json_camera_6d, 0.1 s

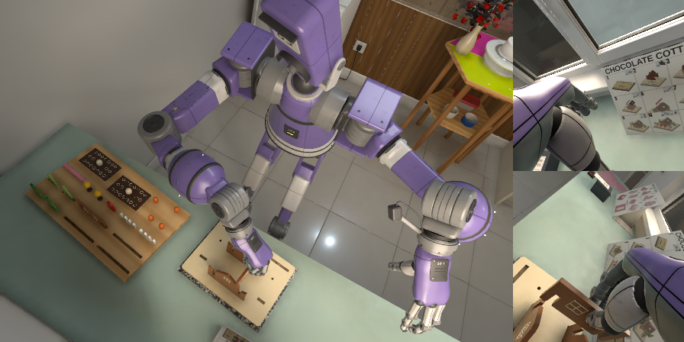R -14 246 899, -22 65 72, 80 55 -25, 2, tips 15 37 124, 24 54 126, 6 55 125, -10 42 56. L 288 249 686, -15 55 82, -3 -83 55, 96, tips 15 12 123, 21 -106 124, 4 -106 125, -13 -107 122. Base. Camera 1057, 14 -55 -82
{"right": {"position": [-0.014, 0.246, 0.899], "rotation": [0.562, -0.520, 0.644, 0.796, 0.551, -0.250], "gripper": 0.002, "thumb": [0.015, 0.037, 0.124], "index": [0.024, 0.054, 0.126], "middle": [0.006, 0.055, 0.125], "ring": [-0.010, 0.042, 0.056]}, "left": {"position": [0.288, 0.249, 0.686], "rotation": [-0.989, -0.057, -0.137, -0.029, -0.832, 0.554], "gripper": 0.096, "thumb": [0.015, 0.012, 0.123], "index": [0.021, -0.106, 0.124], "middle": [0.004, -0.106, 0.125], "ring": [-0.013, -0.107, 0.122]}, "base": [0.000, 0.000, 0.000]}

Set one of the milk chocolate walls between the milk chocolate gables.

{"right": {"position": [-0.011, 0.260, 0.917], "rotation": [0.537, -0.533, 0.654, 0.813, 0.532, -0.235], "gripper": 0.000, "thumb": [0.016, 0.050, 0.120], "index": [0.023, 0.047, 0.123], "middle": [0.006, 0.048, 0.122], "ring": [-0.010, 0.042, 0.056]}, "left": {"position": [0.288, 0.248, 0.686], "rotation": [-0.989, -0.057, -0.137, -0.029, -0.832, 0.554], "gripper": 0.096, "thumb": [0.015, 0.012, 0.123], "index": [0.021, -0.106, 0.124], "middle": [0.004, -0.106, 0.125], "ring": [-0.013, -0.107, 0.122]}, "base": [0.000, 0.000, 0.000]}
